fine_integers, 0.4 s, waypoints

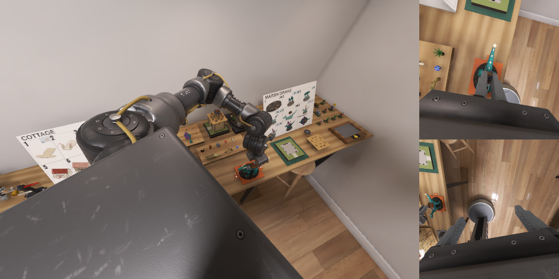R 513 -280 449, 0 0 -100, 0 -100 0, 110. L 508 169 135, 36 -11 -93, -32 -95 -2, 10. Base. Head 50 53. Camera 98 57 759, 39 47 -80, 77 -64 0
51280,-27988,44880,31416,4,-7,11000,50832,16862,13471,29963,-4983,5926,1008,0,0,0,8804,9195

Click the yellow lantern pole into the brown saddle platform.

51287,-27966,44883,31416,8,-4,11000,50852,16860,12007,30024,-5009,5811,3,-7,2,3,8796,9195
